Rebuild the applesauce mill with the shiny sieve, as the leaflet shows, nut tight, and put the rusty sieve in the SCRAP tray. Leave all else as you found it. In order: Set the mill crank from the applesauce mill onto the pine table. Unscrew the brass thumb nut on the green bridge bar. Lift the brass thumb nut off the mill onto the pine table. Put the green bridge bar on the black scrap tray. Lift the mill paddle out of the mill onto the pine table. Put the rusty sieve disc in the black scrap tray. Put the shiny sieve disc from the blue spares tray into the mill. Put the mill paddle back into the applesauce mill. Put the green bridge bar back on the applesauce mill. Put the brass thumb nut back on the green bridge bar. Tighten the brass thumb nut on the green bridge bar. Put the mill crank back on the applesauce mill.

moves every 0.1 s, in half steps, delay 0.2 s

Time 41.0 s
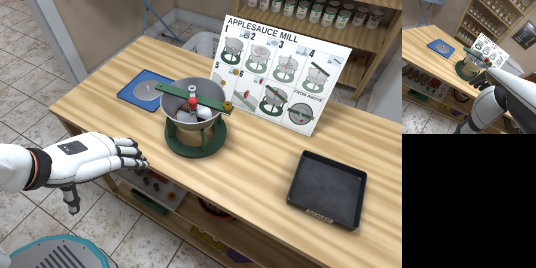C553 R437633317501600500563500578136t521485675i530648677m506649678r482650673l460647646e322537280

hold
B503498500
B510491500
R502500500 B520482500
B530474499
B538468499
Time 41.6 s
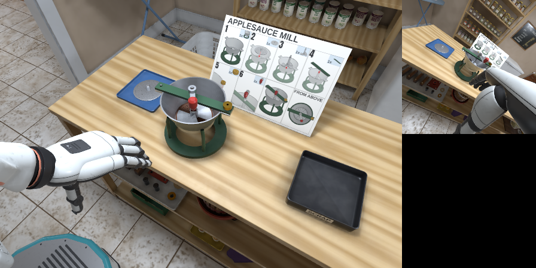C553 R440633318501600500563499578136t521484675i530648677m506649678r482650673l460647646e324537281

B543464500
B546460500
B547460499
B545461499
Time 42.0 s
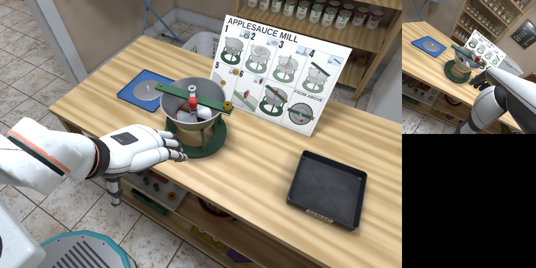C553 R462633322501600500563499578136t521484675i530648677m506649678r482650673l460647646e344537284

B540465499
B535470500
B528477500
B519484500
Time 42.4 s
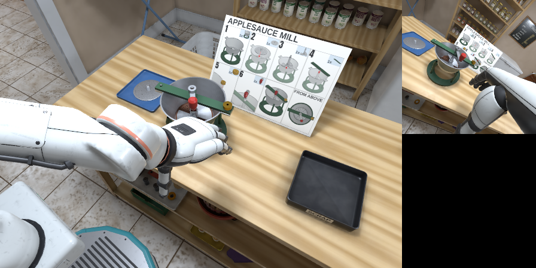C553 R487633326500600500563500578136t521484675i530648677m506649678r482650673l460647646e370537289

hold
hold
hold
hold
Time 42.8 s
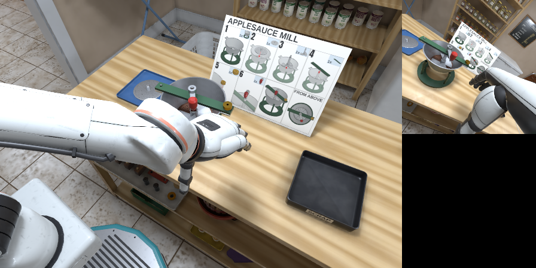C553 R496633328500600500563500578136t521484675i530648677m506649678r482650673l460647646e381537291

hold
hold
Ri501500500r500491501l500499501
Ri502500500m502500500r500454496l502475509
Ri503500500m503500500r502415462l507431500
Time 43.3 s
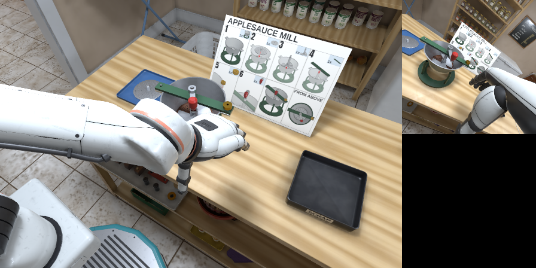C553 R495633328500600500563500578136t521484675i530648677m506649678r482650673l460647646e380537291

Rr503426433l510413463
Rr502463432l506443435
Rr501492467l502482444
Rr501499492l500501475
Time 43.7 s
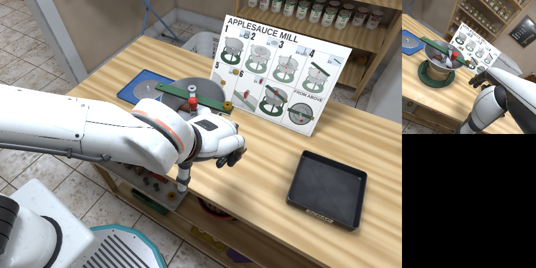C553 R495633328500600500563500578136t521484675i533648677m508649678r484564633l468573642e380537291

Ri501500500r501500497l501500497
R499496504500504500500t500505501i501492501m500495500r501501494l501500497
R496488515500510500500t500510501i500487501m500489500
R492480527500516498500t500512501i500487500m500488500
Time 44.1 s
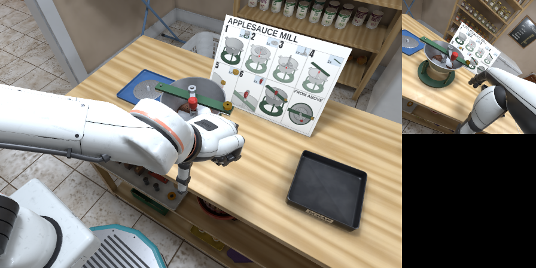C553 R495633328501600500563500578136t521484675i533648677m509649678r486557599l469555588e380537291

R490474539500524498500t500513500i500489500m500488500
R491472545502530498500t500512500i500488500m500488500
R491470547500530498500t500512500i500488500m500488500
R489470547500530498500t500513500i500488500m500488500
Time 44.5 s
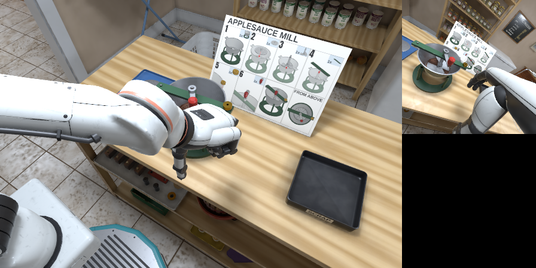C553 R494629333501600500573499569114t522498677i534632678m508635678r486557594l470555585e375537290

R491470543502528498500t500512500i500488500m500488500
R491472543502526498500t500511500i500488500m500488500
R491472543500526498500t500510500i500488500m500488500
R489472545500528498500t500510500i500488500m501488500
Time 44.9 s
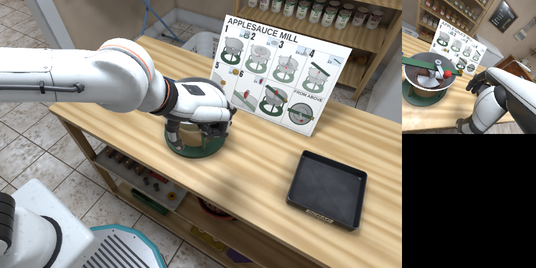C553 R492623343502600501586498550082t522514677i534616678m508619678r486557594l470555585e370538287

R490468549502530498500t500509500i500489500m501488500
R490468551502532498500t500509500i500495500m500490500
R490468551500534498500t500509500i500497500m500495500
R490470549500532498500t500503499i500497499m500498499
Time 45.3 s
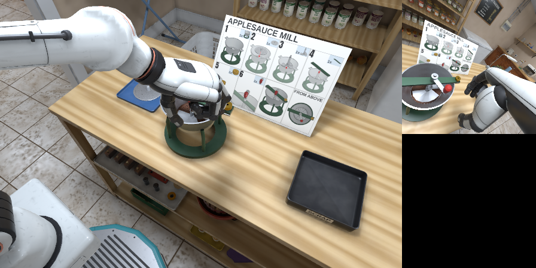C553 R490617353503600501595497531054t522527677i534600678m509603678r486557594l470555585e371538285

R490470549500530498500t501515497i499490498m500491497r499500497l500501497
R492474541500526498500t500502500i500501500m500499500r499500500l500501500
R495480532500520500500t500509499i500497500m500497500r500500499l500500499
R497488520500512500500t499495502i501505501m500504502r500500502l501499502
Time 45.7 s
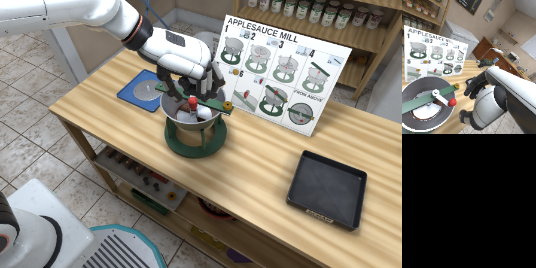C553 R488610364505600501600495506037t522537676i533594677m509596677r486557593l470555584e377537287

Rr500500501
hold
R498500498500500502500
Rt500499500
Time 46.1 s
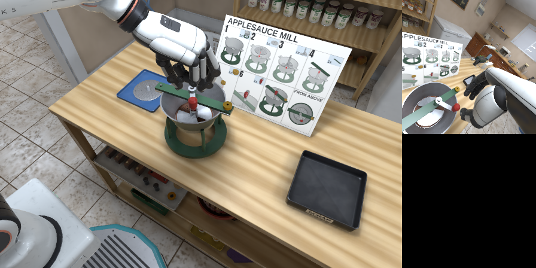C553 R487607369506600500600494496037t521538677i534596678m509596678r486557594l470555585e380537290

hold
R500498498
hold
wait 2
R499498496
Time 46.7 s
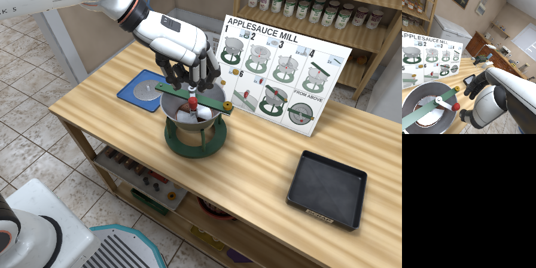C553 R487607369505600500600495496039t521536677i534597678m509597678r486557594l470555585e380537290

hold
R500498498
R500500500
R500502500
R501516506
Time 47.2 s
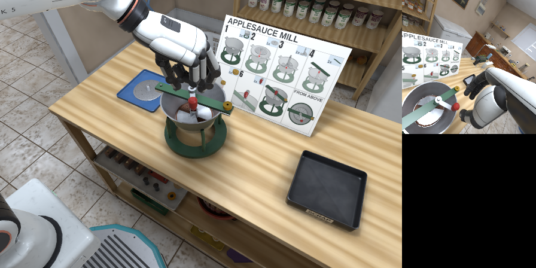C553 R487607369505600500600495496039t521536677i534597678m509597678r486557594l470555585e380537290

R504534511
R505554509
R501566504
R500560500
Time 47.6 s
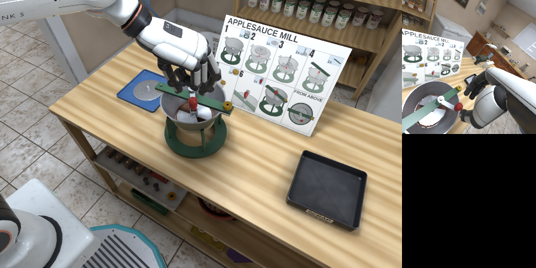C553 R488612371505600500600495496039t521536677i534597678m509597678r486557594l470555585e381537291

R500544498
R498524498
hold
hold
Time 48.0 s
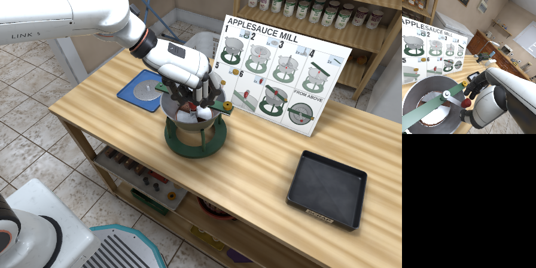C553 R488624371505600499600495496039t521536677i534597678m509597678r486557594l470555585e384537293

R500498498
Rt500503500i500498500m500497500
Rt500509500i500493500m500492500
Rt500513500i500489500m500487500
Rt500511500i500488500m500489500
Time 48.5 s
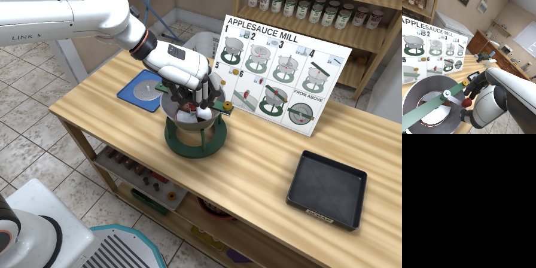C553 R488624371505600500600495496038t521537677i534596678m509596678r486557594l470555585e384537293

Rt501505498i499497499m500497498r500500499l500501499
Rt501513495i499496498m499495496r500500496l500501497
Rt502519493i498495497m499492495l501500496
Rt501516495i499493498r500500496l501501496
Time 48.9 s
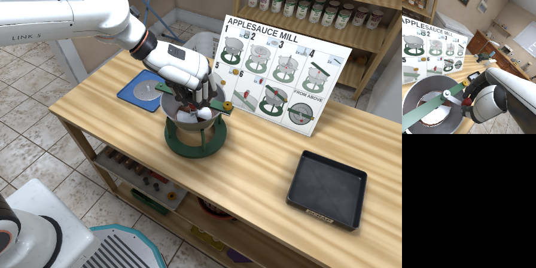C553 R488624371505600500600495496018t521547677i534585678m509586679r486557594l470555585e384537293

R500496498m500492497r500500496l501501496
R500484498r500500496l501501496
R500468498r500501496l500501497
R498458500r500501496l500501497
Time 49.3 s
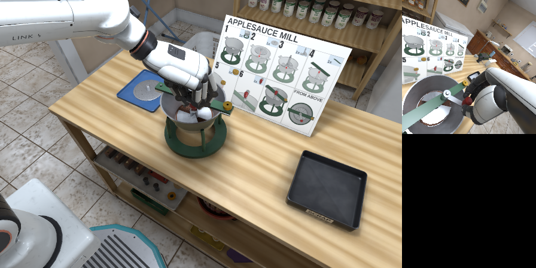C553 R488624371505600500600495496015t521549675i534586677m508586677r486557588l470557580e384537293

R494458501
R475466504t501516495i498492498m500492497r500501496l500501497
R452478511t502519494i498491497m500490497l500501497
R426492521t502522493i498490497m499489496r499502498
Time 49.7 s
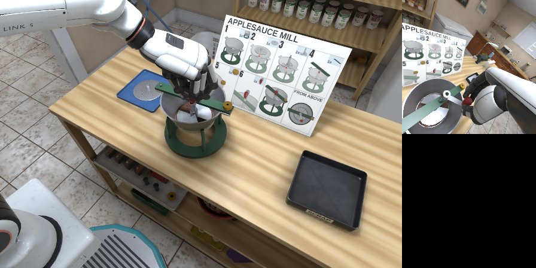C553 R487617371505600500600495496015t521549676i534586677m509586677r486558584l470558576e382537292

R411506527t502523492i498489496r499502498l500501499
R403518527
R403528525m500489495r500502499
R405538526
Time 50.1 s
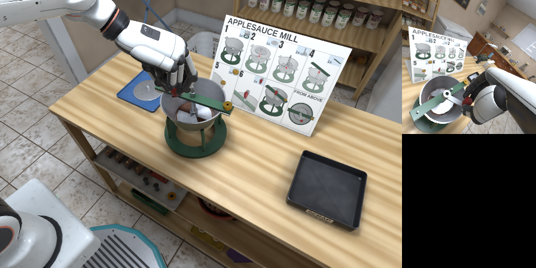C553 R476614374506600500600494496015t521550676i533586677m508585677r486559581l469559573e379537287

R409546524
R418554522
R420564520
R428574519
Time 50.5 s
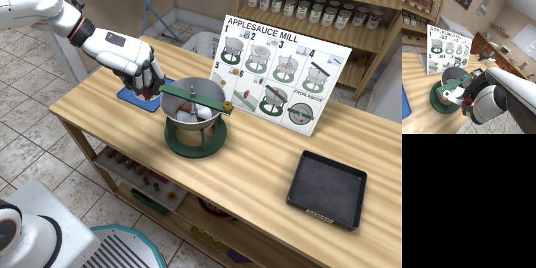C553 R453622381507600500600493495014t521550676i533586677m508585677r486561580l469560572e379537284

R434580518
R447586514
R458592510
R469598505
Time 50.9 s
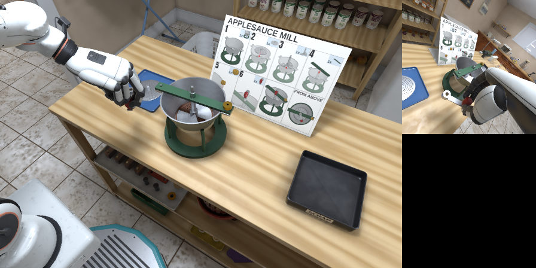C553 R436638385506600499600494495014t521550676i533586677m508585677r486561580l469560572e381537288

R479592505
R488574502
R494554499
R498526498
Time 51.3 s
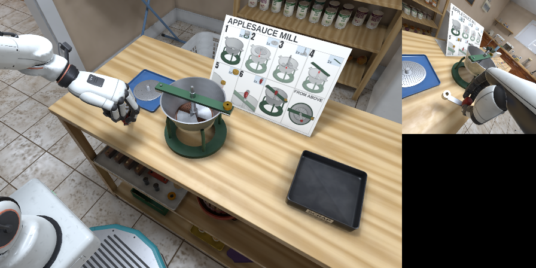C553 R429658387506600499600494495014t521550676i533586677m508585677r486561580l469560572e382537300

Rt501522492
hold
hold
R502514498
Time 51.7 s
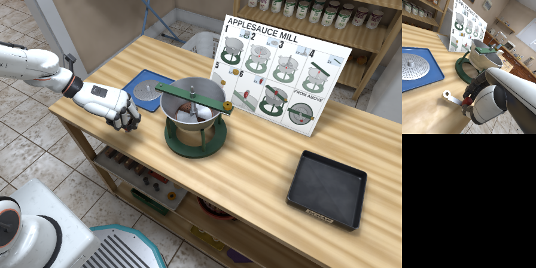C553 R428665388505600499600495495014t521550676i533586677m508585677r486561580l469560572e383538304

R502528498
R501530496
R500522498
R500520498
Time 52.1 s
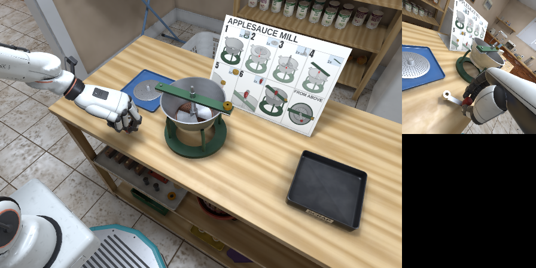C553 R429669387505600499600495495014t521550676i533586677m508585677r486561580l469560572e383538307

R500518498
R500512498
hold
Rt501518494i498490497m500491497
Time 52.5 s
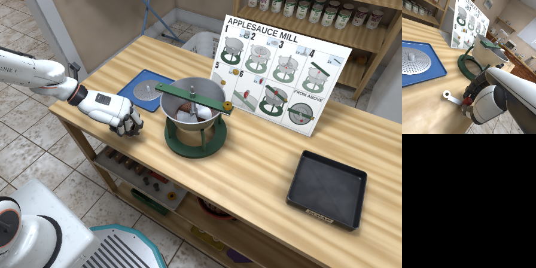C553 R429674387505600499600495496014t521550676i533586677m508585677r486561580l469560572e383539311

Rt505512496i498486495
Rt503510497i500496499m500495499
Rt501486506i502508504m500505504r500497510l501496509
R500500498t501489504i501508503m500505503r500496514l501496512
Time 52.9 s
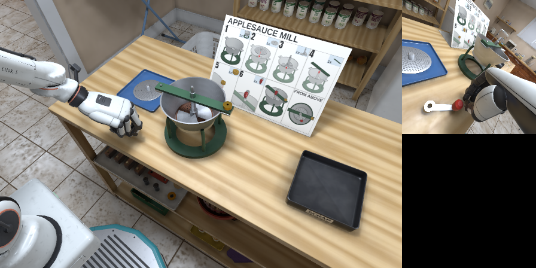C553 R429674387505600500600495496000t520564671i532577675m509577674r486561580l469560572e383539311

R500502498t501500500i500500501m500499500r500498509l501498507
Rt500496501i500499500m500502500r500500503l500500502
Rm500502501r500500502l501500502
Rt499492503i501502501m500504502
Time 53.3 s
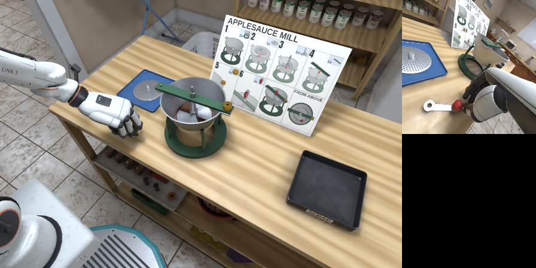C553 R428674387505600500600495495005t522556675i533583677m509580677r486557592l469556583e384539311

Rt500491501i500507501m500507501
R500496498t500487500i500512500m500512500
Rt500487500i500513500m500513500
R500494498t500491500
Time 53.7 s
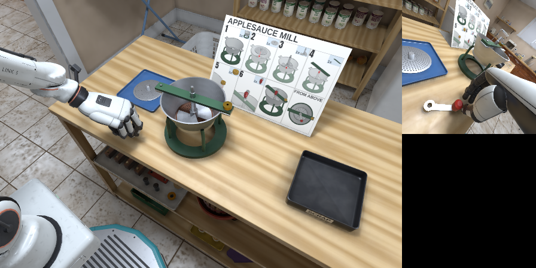C553 R428675387505600500600495496011t521550677i534583678m509583678r486557594l470556585e383539311

R500486498
R500472498
R500456498
R500446500
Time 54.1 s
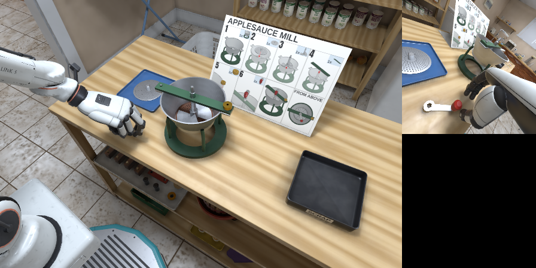C553 R428673387505600500600495496039t521536677i534597678m509597678r486557594l470556585e383539310

R502448500
R502460498
R500476498
R500490498
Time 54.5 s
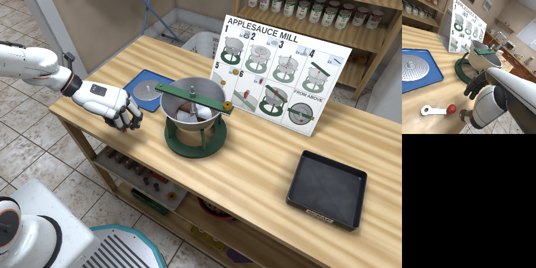C553 R428663387505600500600495496039t521536677i534597678m509597678r486557594l470556585e383538302

hold
hold
Ri500501500
Rt500493501i499509502m500494496
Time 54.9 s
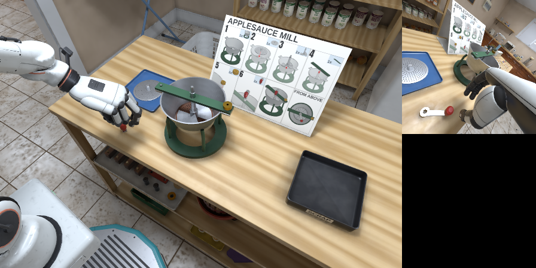C553 R428660387505600500600495496039t521536677i534597678m509597678r486557594l470556585e382537300

Rt500477503i496526503m499475478
Rt500461501i493537501m499468454
Rt500461498i493536497m500476442
Rt501472496i492525495m501490459
Rm501500479
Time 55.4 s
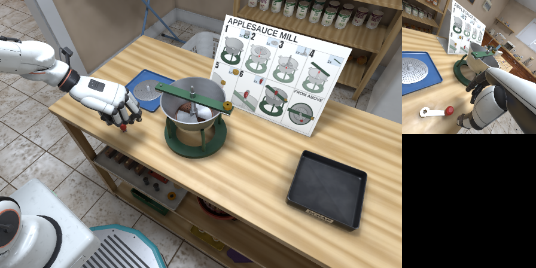C553 R428660387505600500600495496063t521513680i530624681m507571652r486557594l470556585e382537300

Rt500495498m501500491
hold
R500494498t499502501i499496501
R500474498t500508501i500491501m500500499
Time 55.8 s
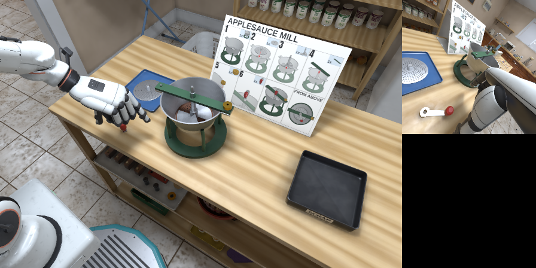C553 R428660387505600500600495496098t522485676i522647677m509562608r486557594l470556585e382537300

R502450498t500514502i500488501
R504424499t500514501i500490500
R510406498500504500500t500512500i500490500
R525406496500508500500t500510500i500490500
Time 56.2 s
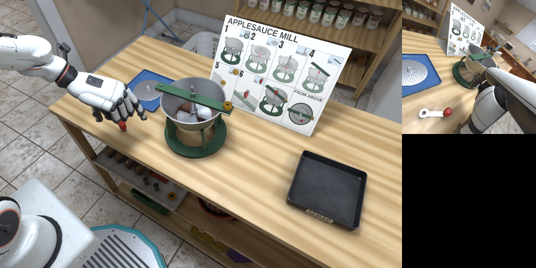C553 R429654387505600500600495496084t522494677i522636679m509562606r486557594l470556585e382537297

R542408492498514500500t500510500i500490500
R560418489498520502500t500511500i500490500
R573428489500522502500t500509499i500490499
R583436487500526500500t500508499i500490493
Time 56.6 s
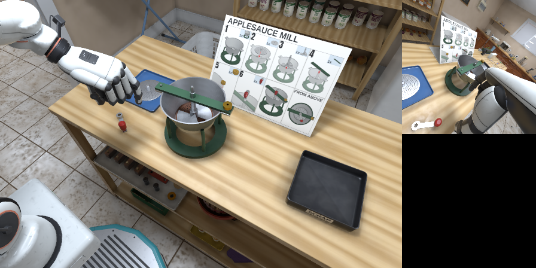C553 R434634386505600500599495490063t522508677i522623678m509562606r486557594l470556585e381537289

R589444486498528498500t500508494i500488484
R593454486498530498500t500510487i502488480
R598462485498530498500t500508485i502490486
R604470484498532498500t500503492i501497495
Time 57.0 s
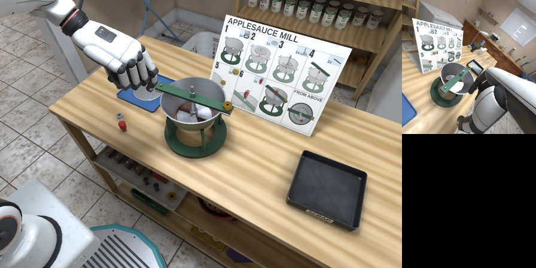C553 R451619384504600499596496471043t522520675i522607670m509562606r486557594l470556585e382537293

R602478484498532498500t501506490i500497499
R604484482498532498500i500497500
R602492484500532498500
R604504484500532498500t501502499
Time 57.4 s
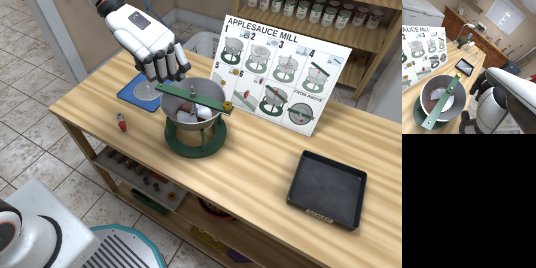C553 R472612381503600498586496450029t522530660i524598657m509562606r486557594l470556585e389538305

R602514484498532498500t501502500
R600528483498532498500t501504500
R590544484500528498500i500498499m500500499l500500499
R569562486500520498500t500505499i501495498m500500496r500500497l500500497
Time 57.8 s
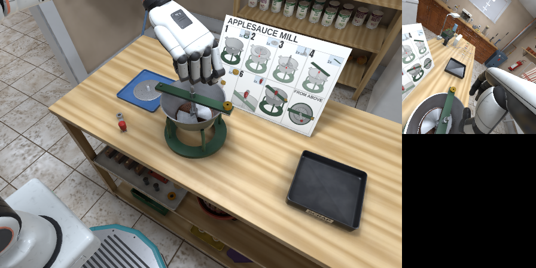C553 R495613377502600497571497430023t524535655i524596657m509562606r486557594l470556585e402544318

R550570490501514496500t500501500i500499500m499500500r499500500l500499500
R527560494501508496500i500502501m500500502r500500501l500500501
R509546497500504498500
R498522498
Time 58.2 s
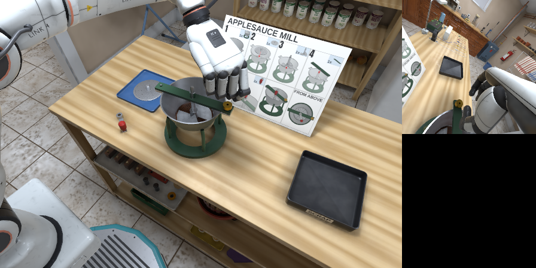C553 R511625375501600497558497419017t524539654i524593655m509562603r486557592l470555583e415552327

R498506498
hold
R498498500
hold
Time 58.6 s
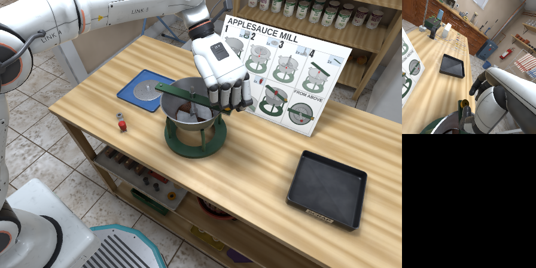C553 R512632375502600497557496418019t524538654i524596657m509562606r486557594l470556585e417553328

hold
hold
R498504498
R498508500
R498510500
